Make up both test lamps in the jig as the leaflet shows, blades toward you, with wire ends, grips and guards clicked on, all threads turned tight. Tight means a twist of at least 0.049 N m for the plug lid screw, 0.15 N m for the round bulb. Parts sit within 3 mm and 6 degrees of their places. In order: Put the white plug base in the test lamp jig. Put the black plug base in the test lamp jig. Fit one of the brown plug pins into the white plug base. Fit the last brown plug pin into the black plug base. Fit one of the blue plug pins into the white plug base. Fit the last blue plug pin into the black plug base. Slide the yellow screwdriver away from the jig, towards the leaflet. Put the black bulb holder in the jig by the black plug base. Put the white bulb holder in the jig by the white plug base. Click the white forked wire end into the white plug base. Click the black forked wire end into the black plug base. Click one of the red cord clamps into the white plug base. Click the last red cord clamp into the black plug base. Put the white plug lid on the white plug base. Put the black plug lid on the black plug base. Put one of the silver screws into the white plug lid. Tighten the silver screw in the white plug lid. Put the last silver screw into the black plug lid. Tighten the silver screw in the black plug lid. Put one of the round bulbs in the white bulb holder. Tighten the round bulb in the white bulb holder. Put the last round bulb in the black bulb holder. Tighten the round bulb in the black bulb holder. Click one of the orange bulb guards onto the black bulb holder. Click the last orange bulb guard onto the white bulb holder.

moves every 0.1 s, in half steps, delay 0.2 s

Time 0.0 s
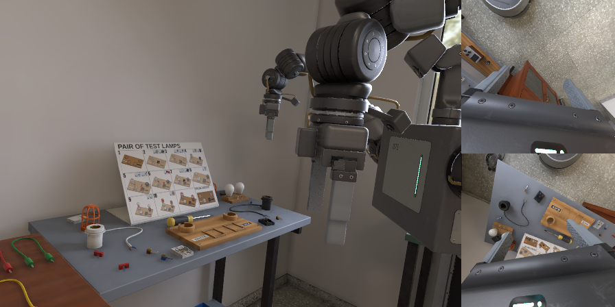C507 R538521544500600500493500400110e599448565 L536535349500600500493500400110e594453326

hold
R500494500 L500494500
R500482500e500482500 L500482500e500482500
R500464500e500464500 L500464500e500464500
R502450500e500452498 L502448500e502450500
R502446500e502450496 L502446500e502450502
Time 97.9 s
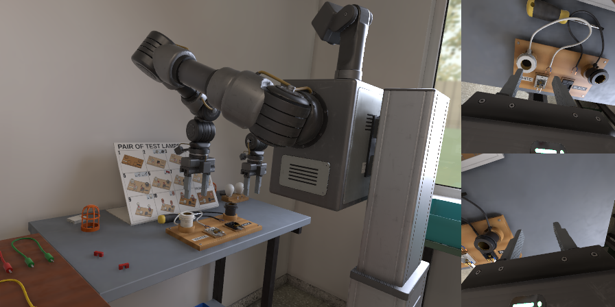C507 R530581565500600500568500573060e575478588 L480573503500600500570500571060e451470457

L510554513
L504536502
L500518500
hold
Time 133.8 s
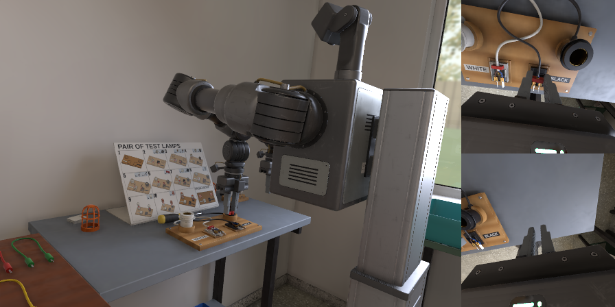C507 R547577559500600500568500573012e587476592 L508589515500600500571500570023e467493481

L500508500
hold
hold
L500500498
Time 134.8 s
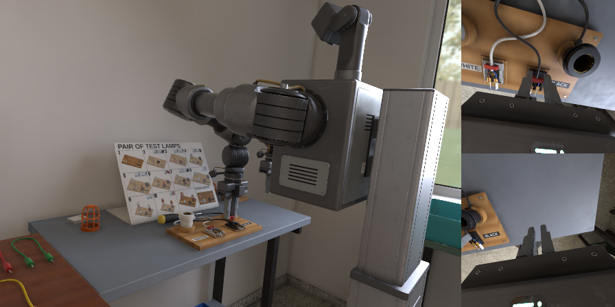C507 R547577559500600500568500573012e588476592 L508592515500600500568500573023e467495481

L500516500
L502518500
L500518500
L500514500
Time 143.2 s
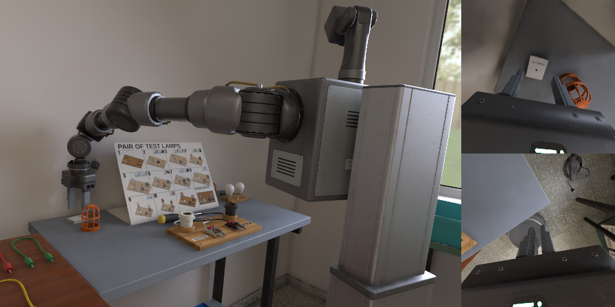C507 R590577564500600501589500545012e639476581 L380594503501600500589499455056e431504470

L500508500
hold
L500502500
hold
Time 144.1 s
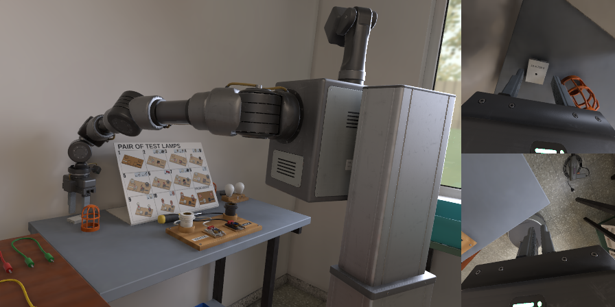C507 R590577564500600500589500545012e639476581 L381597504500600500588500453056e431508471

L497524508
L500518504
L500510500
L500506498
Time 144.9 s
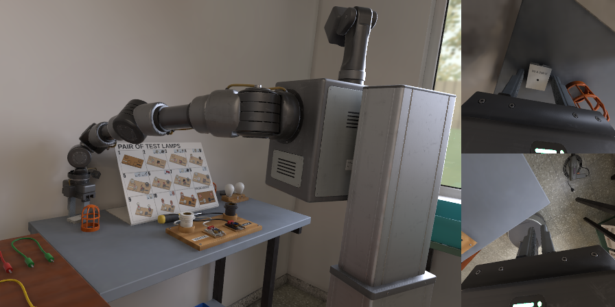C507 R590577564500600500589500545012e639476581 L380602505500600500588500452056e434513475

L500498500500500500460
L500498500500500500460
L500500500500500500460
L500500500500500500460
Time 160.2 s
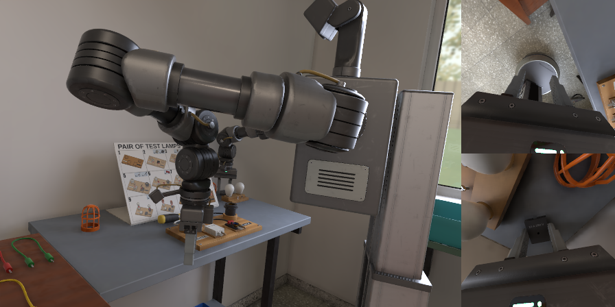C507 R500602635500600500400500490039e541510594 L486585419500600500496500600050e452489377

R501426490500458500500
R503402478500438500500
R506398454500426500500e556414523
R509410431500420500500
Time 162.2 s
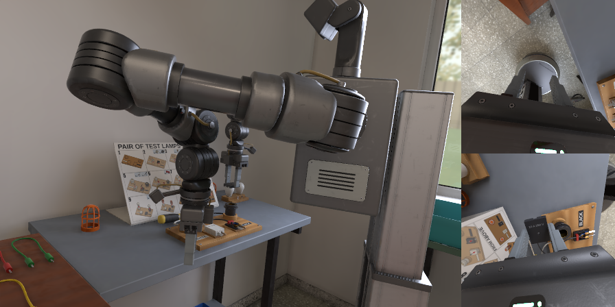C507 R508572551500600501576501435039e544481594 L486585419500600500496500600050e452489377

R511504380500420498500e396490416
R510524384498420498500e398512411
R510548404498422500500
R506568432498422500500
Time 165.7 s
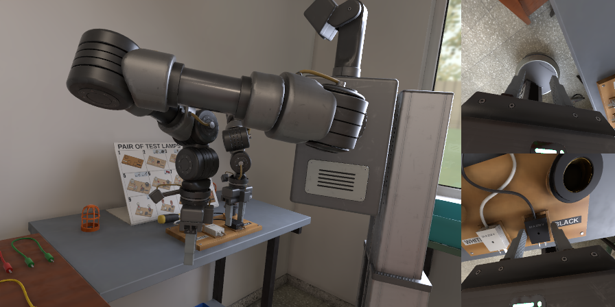C507 R513595512500600500567500574050e508500566 L486585419500600500496500600050e452489377

R496426536500562500500
R494428564500578500500
R491444592500588500500
R489466607500588500500e598466589
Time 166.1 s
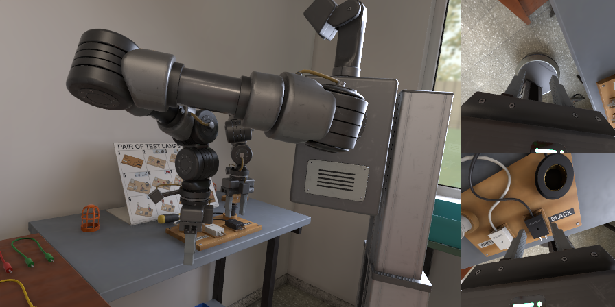C507 R513587514500600500583500556050e511492569 L486585419500600500496500600050e452489377

R488482615500588500500e602480583
R490486616500588500500
R492488614500588498500
R496490612500586498500
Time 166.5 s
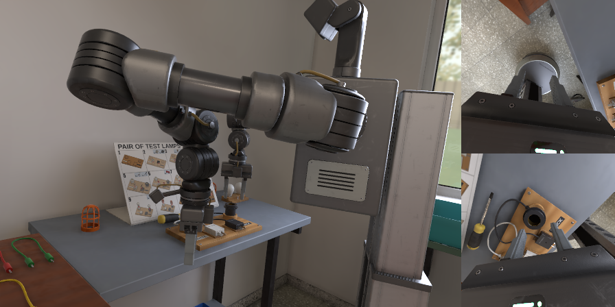C507 R510578535500600500600500498050e530484586 L486585419500600500496500600050e452489377

R500492617500588500500
R504492617502590500500
R509494618502590500500e579502528
R514496613502588500500
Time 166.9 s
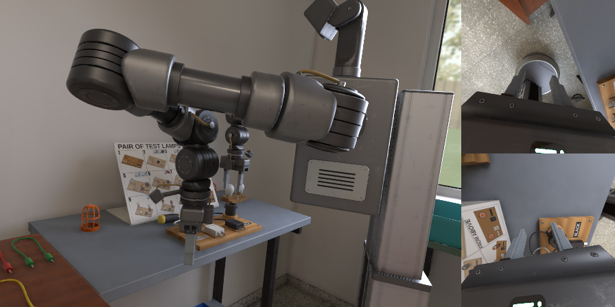C507 R509576557500600499581499441050e549485597 L486585419500600500496500600050e452489377

R518496611502586500500
R524498614502588500500
R526502612500588500500
R527508606500588500500
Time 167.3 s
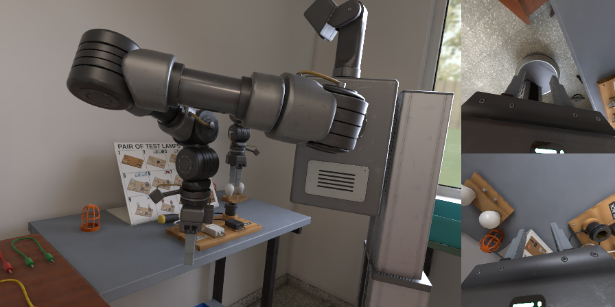C507 R512575581500600500531500405050e564487603 L486585419500600500496500600050e452489377

R521516591502588500500
R515524572502586500500e520514504
R509526543502572500500e504506500
R505524521502552500500e500506500
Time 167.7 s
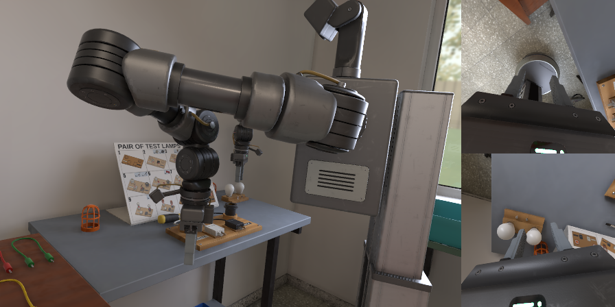C507 R517577602500600499469499405050e575491605 L486585419500600500496500600050e452489377

R501514506502528500500
hold
hold
hold
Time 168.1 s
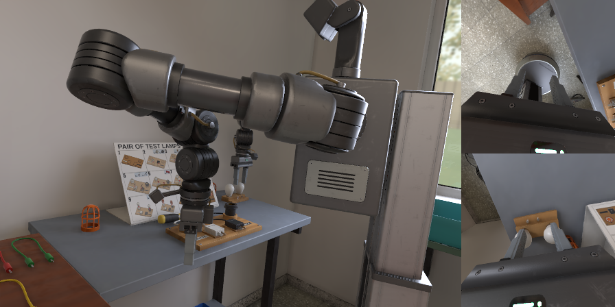C507 R518581608500600500435500424050e575492605 L486585419500600500496500600050e452489377

R500500500500498500465
hold
hold
hold
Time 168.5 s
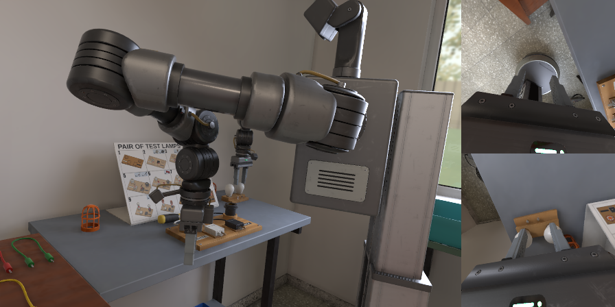C507 R518581608500600500435500424039e575492605 L486585419500600500496500600050e452489377

R500500498
hold
R511500491
R533500480
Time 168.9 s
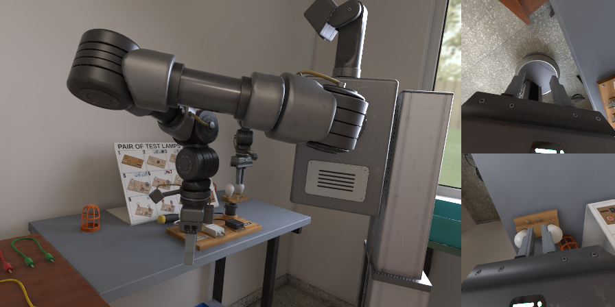C507 R518581608500600500435500424015e575492605 L486585419500600500496500600050e452489377

R548508472
R550524470
R524536483
R483540510
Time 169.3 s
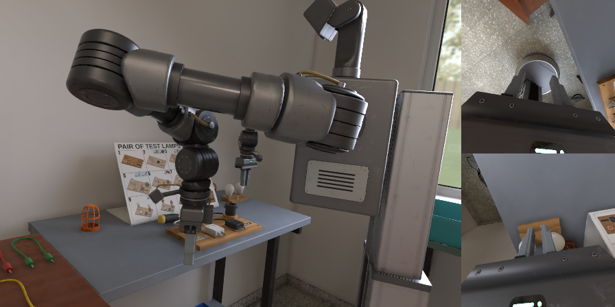C507 R525583604500600501435500424015e581494606 L486585419500600500496500600050e452489377

R454534527
R454526527
R469518518
R485512510
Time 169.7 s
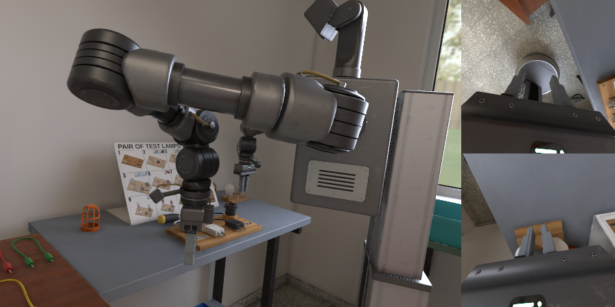C507 R522590606500600500435500424015e578496606 L486585419500600500496500600050e452489377

R493508505
R498506502
R498504500
hold
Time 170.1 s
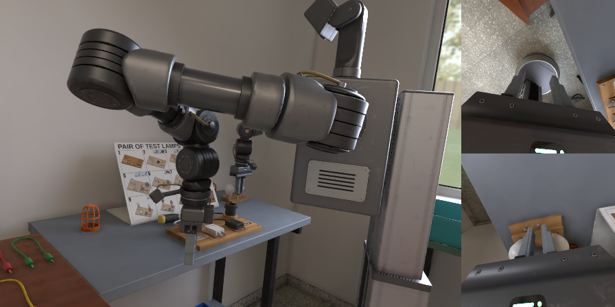C507 R518593608500600500435500424015e573497605 L486585419500600500496500600050e452489377

R500500500
hold
hold
hold
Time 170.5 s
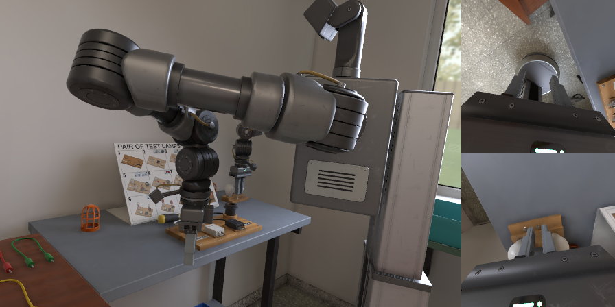C507 R518593608500600500435500424015e573497605 L486585419500600500496500600050e452489377

R502510500500502500500
R504520500
R504522500
R502516500
R500512500
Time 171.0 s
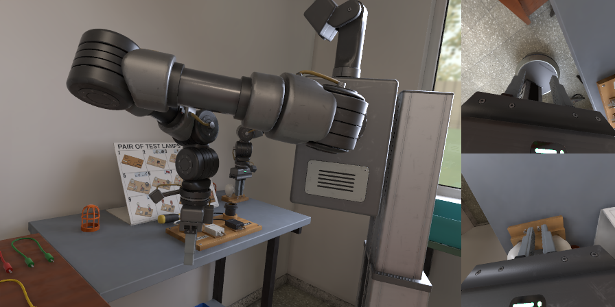C507 R519595608500600500435500424015e573498605 L486585419500600500496500600050e452489377

R500508498
hold
R500500500
hold
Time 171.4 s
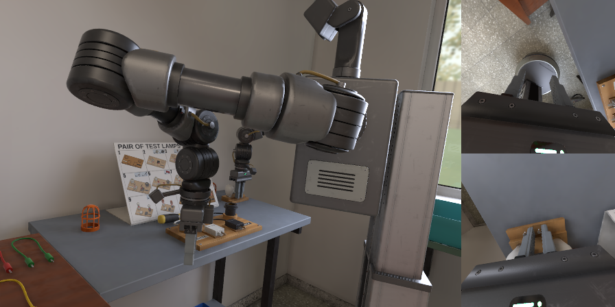C507 R519598608500600500435500424015e572499605 L486585419500600500496500600050e452489377

hold
hold
R500500500500500500485
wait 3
R500488498500488500500e500490498
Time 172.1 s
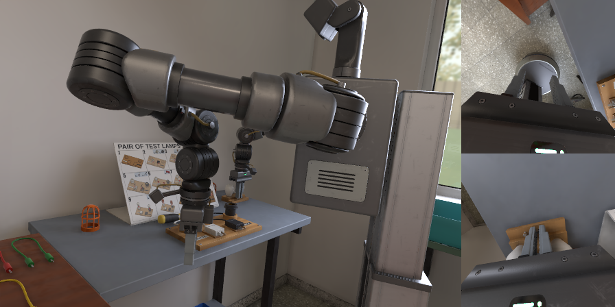C507 R519598608500600500435500424006e572499605 L486585419500600500496500600050e452489377

R500470496500468500500e506480501
R497454490500442500500e508474501
R497448479500416500500e504476499
R494448465500400500500e500472498
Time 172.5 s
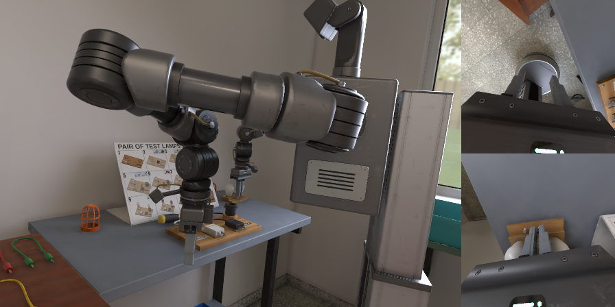C507 R519594608500600500446500416006e573497605 L486585419500600500496500600050e452489377

R492448453500392500500
R489456440500390498500
R487472428500392498500
R484486421500392500500e465484492
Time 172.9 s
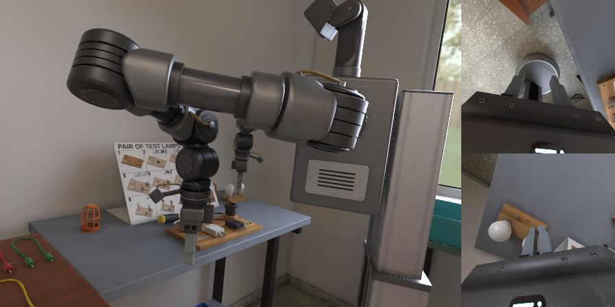C507 R517584600499600500513500401006e574492605 L486585419500600500496500600050e452489377

R484492419500392500500e463480491
R486494420500394500500e457480489
R486494418498392500500
R486494418498390500500
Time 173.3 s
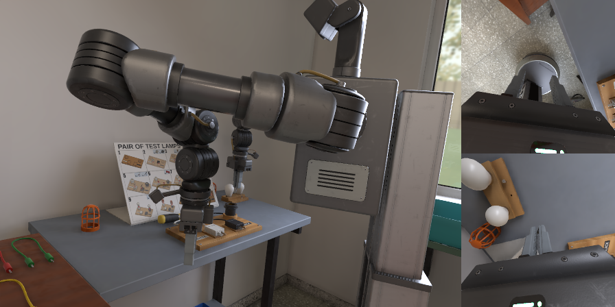C507 R514581583500600501583501444006e566487603 L486585419500600500496500600050e452489377

R486494420500394500500
R484496419500394500500e442484481
R484496417500392500500e435482474
R484494417500392500500e435484472
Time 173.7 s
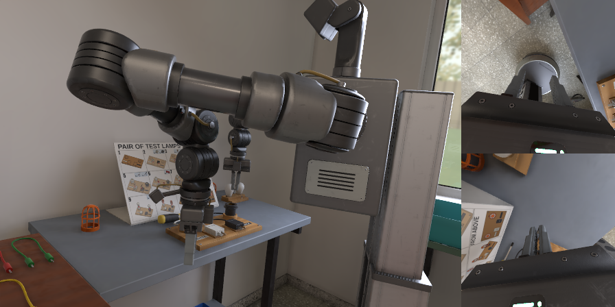C507 R511580568500600500600500506006e558486601 L486585419500600500496500600050e452489377

R486494420500394500500e434486468
R486496420498392500500e432486463
R486496420498390500500
R486496420500392500500
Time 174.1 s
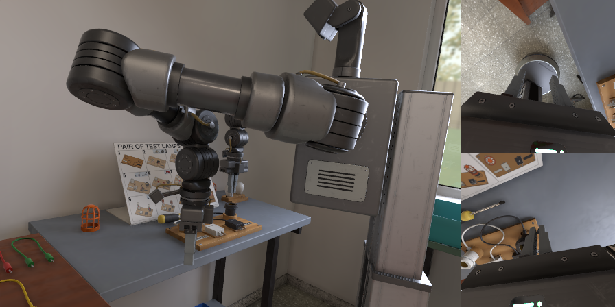C507 R508579552500600500568500573006e544482595 L486585419500600500496500600050e452489377

R484494417500392500500
R484494417500392500500e429490441
R486494418500392500500e433488439
R486496420500394500500e437488440
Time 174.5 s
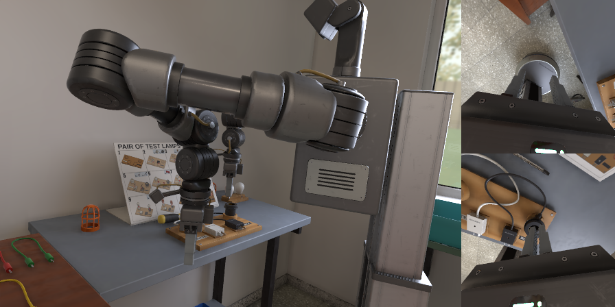C507 R505578536500600500499500600006e530481585 L486585419500600500496500600050e452489377

R486496420498392500500e440494434
R486496420498392500500e444494433
R486496420500392500500
R486500422500392500500
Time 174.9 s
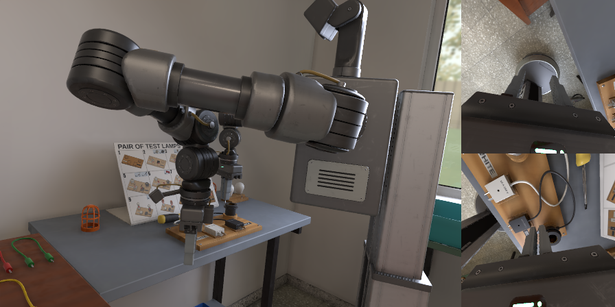C507 R502577519500600500431500572006e517478573 L486585419500600500496500600050e452489377

R485506424500392500500
R487514430498394500500e460508435
R488520436498392500500
R492526449500392500500
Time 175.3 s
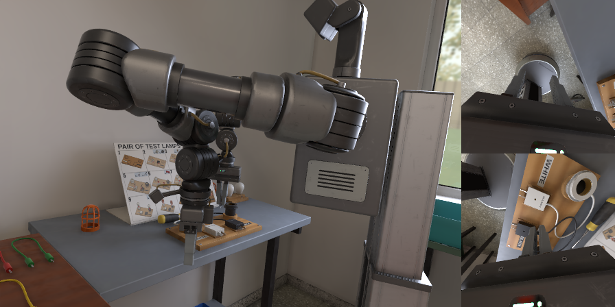C507 R499578503500600500400500505006e506479558 L486585419500600500496500600050e452489377

R494530465500392502500
R496530481500392502500
R497528490498392500500e492514487
R499522496500402500500
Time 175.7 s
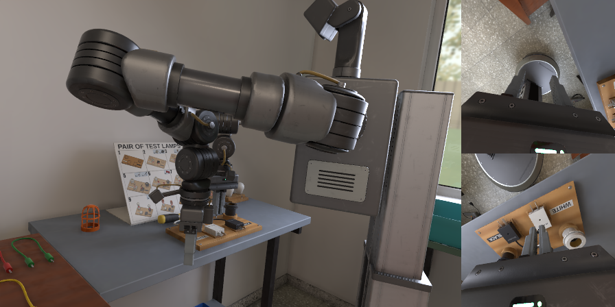C507 R498584494500600500430500429006e499483546 L486585419500600500496500600050e452489377

R500516498500422500500
R500512500500450500500
R500508500500478500500
R500506500
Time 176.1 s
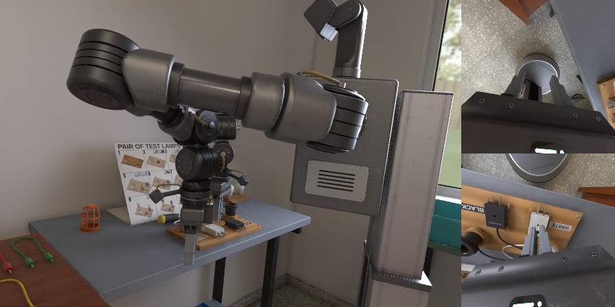C507 R497587493500600500478500402006e498485545 L486585419500600500496500600050e452489377

hold
R502500500500500500500
hold
hold
hold
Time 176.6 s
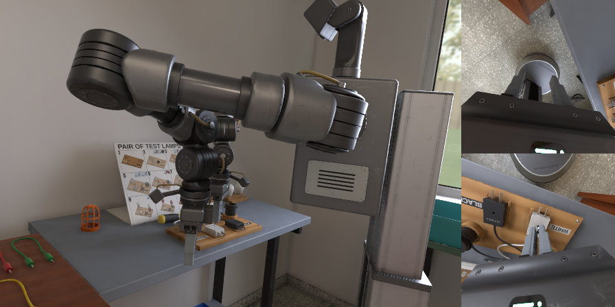C507 R498588493500600500481500402006e498486544 L486585419500600500496500600050e452489377

R500506500
R502510500
R502512500
R500508500
hold
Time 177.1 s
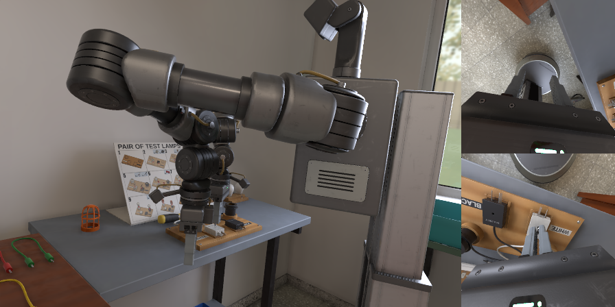C507 R498589493500600500481500402006e498487544 L486585419500600500496500600050e452489377

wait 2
R500500500
R500498500
R500496500
R502496502
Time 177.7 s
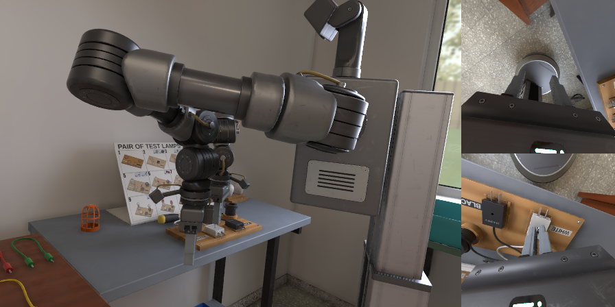C507 R498590493500600500481500402006e498487544 L486585419500600500496500600050e452489377

R502500502
R500504502
R500506500
R500506500
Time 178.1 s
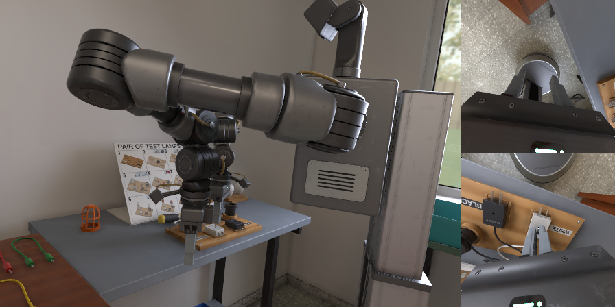C507 R498589494500600500481500402006e498487545 L486585419500600500496500600050e452489377

hold
hold
hold
R500506500
R500512500
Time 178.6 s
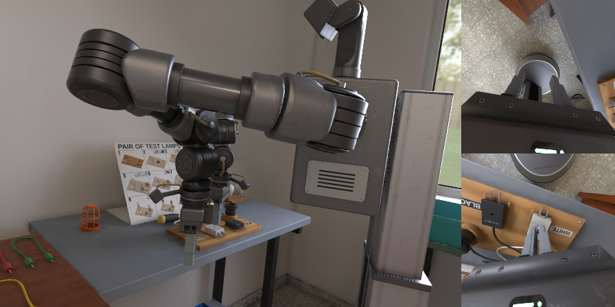C507 R498590494500600500481500402006e498488545 L486585419500600500496500600050e452489377

R500514500
R500512500
R500508500
hold
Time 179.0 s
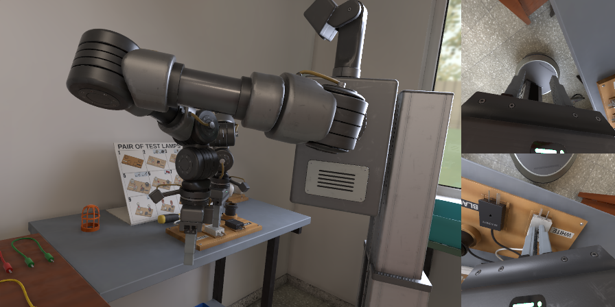C507 R498592494500600500481500402006e497489545 L486585419500600500496500600050e452489377

hold
hold
R500502500500546500500
R500502500500592500500
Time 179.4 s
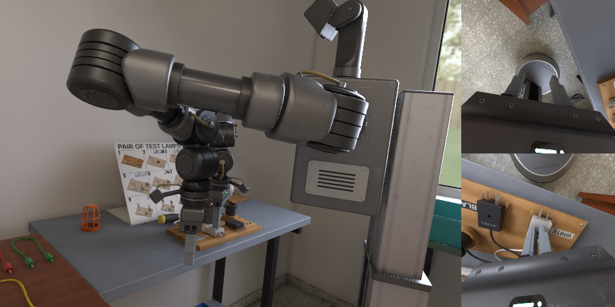C507 R498593493500600500481500402006e497490544 L486585419500600500496500600050e452489377

R498502500500618500500e500508502
R498502500500620500500
R498502500500620500500
R498502500500620500500
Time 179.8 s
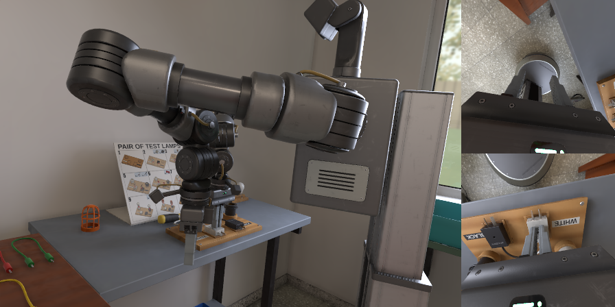C507 R498593493500600500429500430006e497491545 L486585419500600500496500600050e452489377

R498502502500622500500
R498502502500620500500e501510504
R498502502500620500500
R498502502500622500500
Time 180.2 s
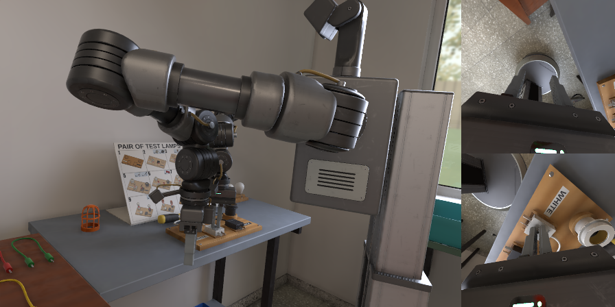C507 R497593493500600500400500505006e497494546 L486585419500600500496500600050e452489377

R500502504500620500500
R500502504500620500500
R501502504502620500500e500508502 Le500498500
R501502504502622498500
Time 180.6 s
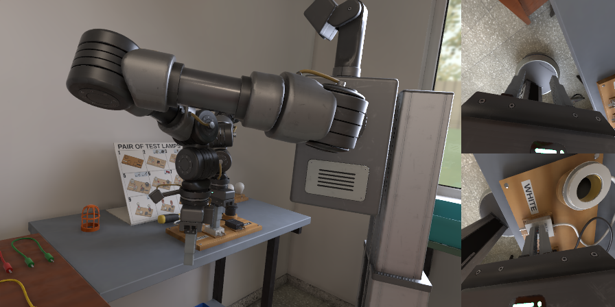C507 R496593493500600499436501577006e498496547 L486585419500600500496500600050e452489377

R501502504500618498500
R501502504500620500500
R501502504500620500500e500488498
R503502504500620498500
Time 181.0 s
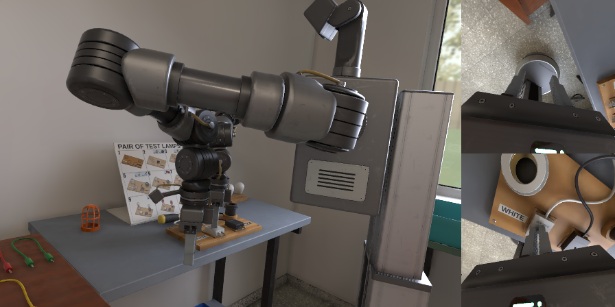C507 R496593494500600499524501597006e499499549 L486585419500600500496500600050e452489377

R504502502500620498500e499492496 Le500500500
R504502502502620498500
R504502502500620500500
R504500500500620500500
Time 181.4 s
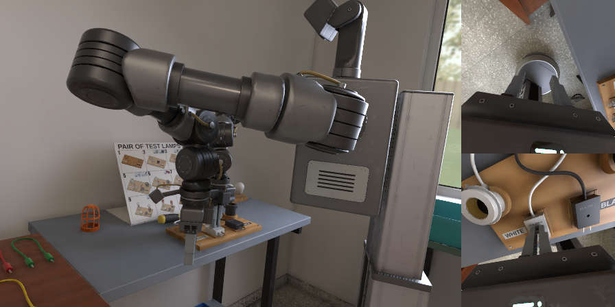C507 R497593494500600500582500557006e499497549 L486585419500600500496500600050e452489377

R504500500500620500500e500496500
R504502500500620498500e497482494
R502500498500618498500
R502500498500618500500
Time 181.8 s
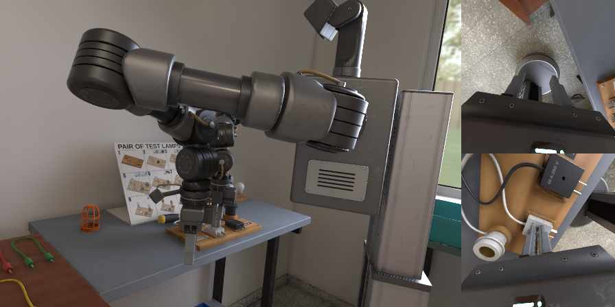C507 R497593494499600500597501477006e499498549 L486585419500600500496500600050e452489377

R502502498498618500500e501510504 Le500500498
R502502498498612500500
R502500500500572500500
R500500500500530500500
